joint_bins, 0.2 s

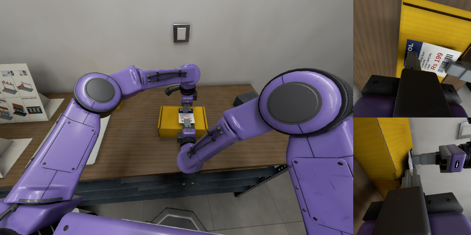R joints 130 -13 37 120 4 92 -141, 515 8 94, 97 11 -22, 22 3 97, 5. L joints 112 0 52 57 -26 -86 -15, 607 20 88, 4 1 -100, -99 -11 -4, 0. Torso joints 717. Base. Head 7 49. Camera 127 10 579, 65 8 -76, 12 -99 0

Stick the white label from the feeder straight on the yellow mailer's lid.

131 136 134 132 136 118 123 33 128 128 128 127 128 128 128 1 128 128 128 128 128 128
